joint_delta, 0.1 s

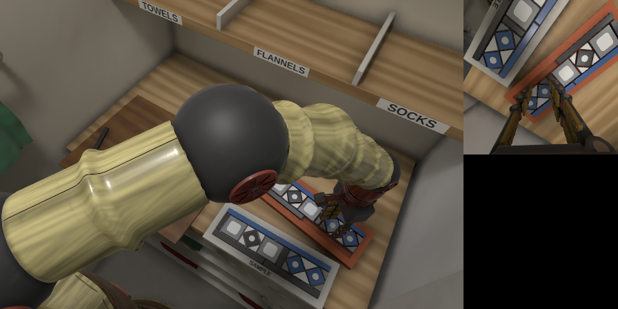R joints 33 40 29 67 0 44 17, 612 -379 63, 1 0 -100, 77 64 1, 41. Torso joints 263. Base. Camera 193 -290 845, 49 27 -83, 52 -86 3

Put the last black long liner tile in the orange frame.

R458447530562498467484482 B500500500
